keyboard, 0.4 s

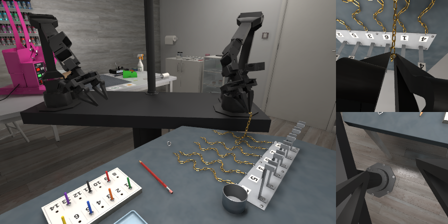R -254 218 662, 57 82 -11, -23 2 -97, 66. L 284 240 620, 29 81 -51, 88 -1 48, 6. Camera 1180, 0 37 93, 100 0 0

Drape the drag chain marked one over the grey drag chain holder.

L> d69 r20 s48 k1 e5 l1 x6
